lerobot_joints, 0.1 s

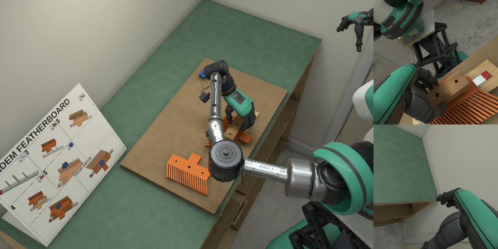R joints 106 71 -65 121 -104 96 -123, 478 -266 1087, -1 0 -100, 98 -18 -1, 96, tips 15 -12 123, 21 106 124, 4 106 125, -13 107 122, -28 104 102. L joints 100 51 -85 86 124 -112 -112, 452 237 949, 0 -1 -100, 91 42 -1, 31, tips 16 -23 124, 21 -69 125, 4 -69 125, -12 -68 121, -27 -66 109. Torso joints 199. Base. Camera -221 853 2109, 52 -32 -79, -52 -85 0
{"right_j1.pos": 106.4, "right_j2.pos": 70.6, "right_j3.pos": -65.2, "right_j4.pos": 121.2, "right_j5.pos": -104.4, "right_j6.pos": 96.3, "right_j7.pos": -123.3, "right_grip.pos": 100, "right_thumb_x.pos": 14.9, "right_thumb_y.pos": -12.0, "right_thumb_z.pos": 123.1, "right_index_x.pos": 21.1, "right_index_y.pos": 105.7, "right_index_z.pos": 124.2, "right_middle_x.pos": 3.9, "right_middle_y.pos": 106.3, "right_middle_z.pos": 125.3, "right_ring_x.pos": -12.5, "right_ring_y.pos": 106.7, "right_ring_z.pos": 121.6, "right_little_x.pos": -28.1, "right_little_y.pos": 104.4, "right_little_z.pos": 102.2, "left_j1.pos": 100.1, "left_j2.pos": 51.0, "left_j3.pos": -84.6, "left_j4.pos": 85.6, "left_j5.pos": 123.8, "left_j6.pos": -112.1, "left_j7.pos": -112.3, "left_grip.pos": 32, "left_thumb_x.pos": 15.5, "left_thumb_y.pos": -23.3, "left_thumb_z.pos": 124.0, "left_index_x.pos": 20.9, "left_index_y.pos": -69.1, "left_index_z.pos": 125.3, "left_middle_x.pos": 4.4, "left_middle_y.pos": -68.8, "left_middle_z.pos": 125.2, "left_ring_x.pos": -12.3, "left_ring_y.pos": -68.3, "left_ring_z.pos": 121.5, "left_little_x.pos": -27.4, "left_little_y.pos": -65.7, "left_little_z.pos": 109.3, "t1.pos": 199.1, "forward.pos": 0.0, "left.pos": 0.0, "turn_left.pos": 0.0}

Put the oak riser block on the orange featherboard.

{"right_j1.pos": 106.4, "right_j2.pos": 70.6, "right_j3.pos": -65.2, "right_j4.pos": 121.2, "right_j5.pos": -104.4, "right_j6.pos": 96.3, "right_j7.pos": -123.3, "right_grip.pos": 100, "right_thumb_x.pos": 14.9, "right_thumb_y.pos": -12.0, "right_thumb_z.pos": 123.1, "right_index_x.pos": 21.1, "right_index_y.pos": 105.6, "right_index_z.pos": 124.3, "right_middle_x.pos": 3.9, "right_middle_y.pos": 106.3, "right_middle_z.pos": 125.3, "right_ring_x.pos": -12.6, "right_ring_y.pos": 106.7, "right_ring_z.pos": 121.6, "right_little_x.pos": -28.2, "right_little_y.pos": 104.3, "right_little_z.pos": 102.2, "left_j1.pos": 99.4, "left_j2.pos": 51.2, "left_j3.pos": -84.7, "left_j4.pos": 85.9, "left_j5.pos": 123.3, "left_j6.pos": -111.5, "left_j7.pos": -112.7, "left_grip.pos": 17, "left_thumb_x.pos": 15.1, "left_thumb_y.pos": -44.3, "left_thumb_z.pos": 118.1, "left_index_x.pos": 20.1, "left_index_y.pos": -57.3, "left_index_z.pos": 122.4, "left_middle_x.pos": 4.6, "left_middle_y.pos": -62.1, "left_middle_z.pos": 123.2, "left_ring_x.pos": -12.4, "left_ring_y.pos": -64.9, "left_ring_z.pos": 120.8, "left_little_x.pos": -27.4, "left_little_y.pos": -65.6, "left_little_z.pos": 109.3, "t1.pos": 199.1, "forward.pos": 0.0, "left.pos": 0.0, "turn_left.pos": 0.0}
